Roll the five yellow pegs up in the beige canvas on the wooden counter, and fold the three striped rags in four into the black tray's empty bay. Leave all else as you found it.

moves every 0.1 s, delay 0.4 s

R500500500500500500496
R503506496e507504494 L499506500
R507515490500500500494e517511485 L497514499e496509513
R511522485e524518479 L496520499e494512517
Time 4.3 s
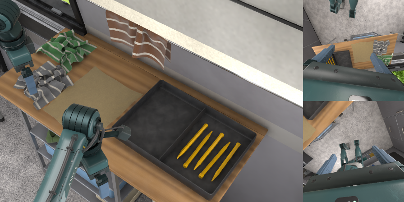C551 R467721372500600500552500414110e444690305 L416713443499600500449500586110e351693451

R513526482500500500494e523520477 L495524500e492513516
R514528480 L494526499e491513515
R514529479500500500494 L493527499e490512514
R515531478 L493529499e491514515
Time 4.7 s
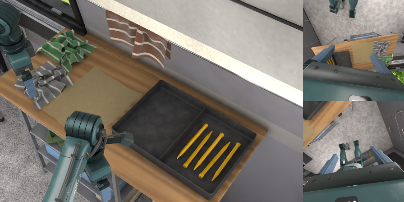C551 R469726369500600500552500414100e447692302 L415717443500600500449500586110e350695453

R516533477500500500494e517525475 L494530500e494518518
R517533477e517528476 L494531500
R517534477500501500493 L493531499
R516533476 L492531499
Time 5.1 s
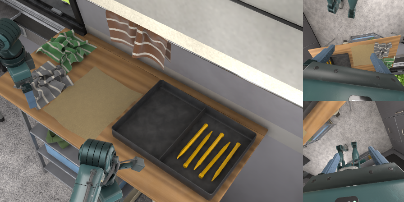C551 R475738361500600500552500414088e455700292 L413729442500600500449500586110e346700460

R516533476500500500494 L493530499
R516532477 L494530499
R515532478499500500495 L494529499
R514530479 L493528499
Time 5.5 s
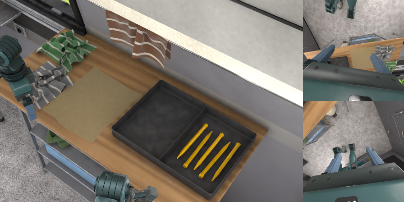C551 R482751352500600500551500414075e461710281 L410741442500600500449500586110e342707466

R514528480500500500496 L494526500
R513526482 L495524500e497515509
R511523484e503522488 L495521499
R508516489 L496515500
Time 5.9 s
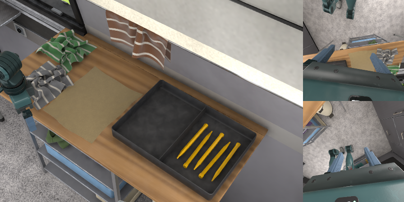C551 R489767341500600500551500414064e463720272 L407756441500600500449500586110e339713471

R504507495
L500501500
hold
hold
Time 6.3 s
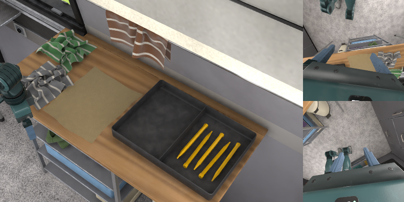C551 R494777334500600500551500414060e464729265 L404765441500600500449500586110e338719474

B503502503
B511506510
R500500501 B522512520
L501501502500500500500 B532519530
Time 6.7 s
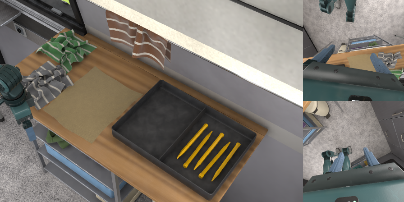C551 R495779333500600500551500414060e464731265 L404766441500600500449500586110e338720474

B540525538
B547529544
B551531548
L500501501 B554533551
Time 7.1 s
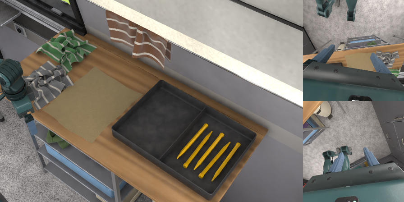C551 R499779344500600501555501416060e469731272 L404766449500600500445500584110e337720478

B554533551
B552532549
B547530546
B542526540
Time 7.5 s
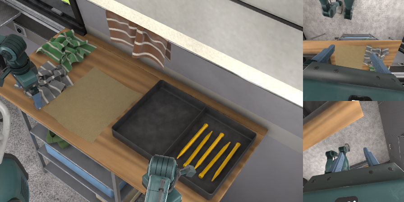C551 R510779385500600500566500425060e489731307 L401766475500600500434500575110e331720494

B534521533
B525515524
B515509514
hold
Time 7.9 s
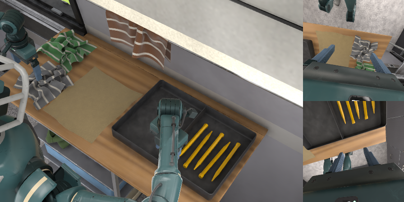C551 R515779429500600500576500435060e506731350 L394766503500600500424500565110e321720511

hold
hold
hold
hold
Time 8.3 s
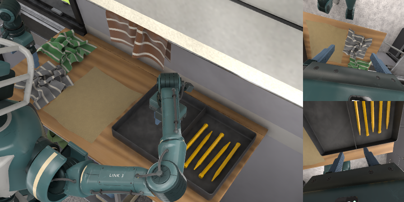C551 R515779448500600500580500440060e512731373 L389767514500600499420500560110e315720520

hold
hold
R512505507500500500495
R525510515500501500488
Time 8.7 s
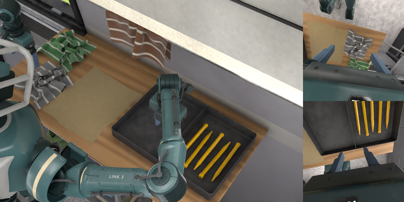C551 R515779448500600500580500440060e512731373 L389766514500600500420500560110e315720519

R531516518
R531519519500501499491e506507522
R529523518500501499500
R528526517500501500492
R524529515500501500500
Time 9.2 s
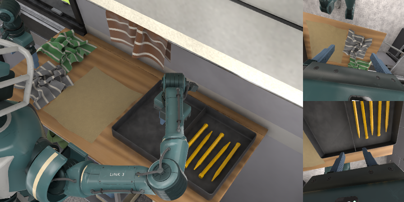C551 R518780450500600500580501440054e513731376 L389766514500600500420500560110e315720519

R520531513500501499500
R516532510500501499500
R512532507
R508532506e502509510
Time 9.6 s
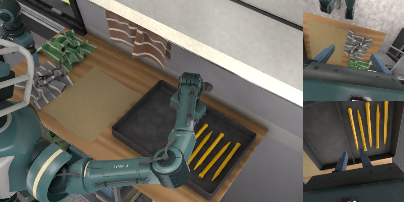C551 R533791459499600500579500438033e515734386 L389766514500600500420500560110e315720519

R505529504501500500497e502508508
R502518502
R501506500
hold
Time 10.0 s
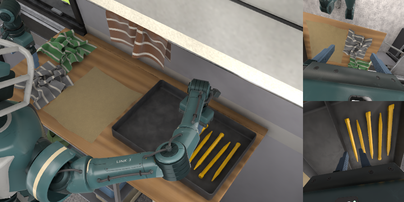C551 R540804464500600499578500437033e517739394 L389766514500600500420500560110e315720519

hold
hold
hold
R500501500
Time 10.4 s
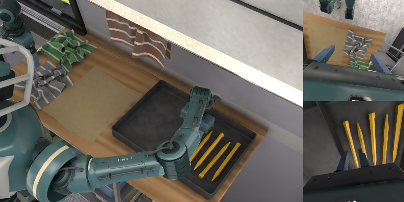C551 R542813465500600500578500437030e517742396 L389766514500600500420500560110e315720520

R500503500
R500505500
R500506500
R500506500
R500506500
R500506500
